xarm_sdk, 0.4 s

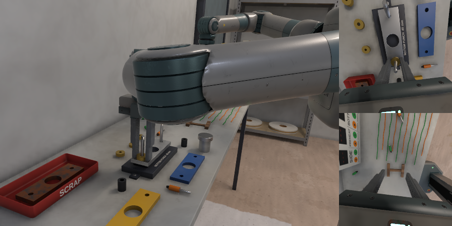R 482 -373 967, 0 0 -100, -99 16 0, 72. L 593 123 853, 0 0 -100, -99 15 0, 31. Base. Camera 381 786 1194, 20 -94 -29, -97 -22 6
right.set_servo_cartesian([482.3, -373.5, 967.2, 179.9, 0.0, -99.0])
right.set_gripper_position(476)
left.set_servo_cartesian([593.3, 123.1, 853.3, 179.9, 0.2, -98.9])
left.set_gripper_position(205)
base.move(0.0, 0.0, 0.0)

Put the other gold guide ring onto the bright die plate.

right.set_servo_cartesian([482.5, -373.4, 967.2, 179.9, -0.1, -99.0])
left.set_servo_cartesian([593.0, 123.6, 859.5, 179.9, 0.2, -98.9])
left.set_gripper_position(305)
